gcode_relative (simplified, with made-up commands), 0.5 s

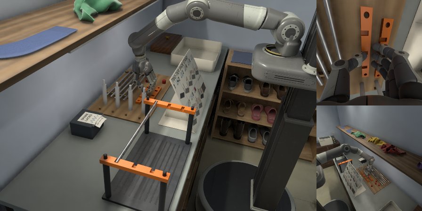R 698 -28 52, -20 1 -98, -98 2 20, 13, tips 0 -19 175, 30 17 178, 0 17 178, -30 17 178. Base. Camera 262 1267 820, 22 -81 -54, -95 -30 5

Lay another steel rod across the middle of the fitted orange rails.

G91 G1 X8.9 Y-8.6 Z24.8 A-0.1 B-4.0 C-0.1 S14.5
M100 (thumb) 0.0 1.0 -0.3
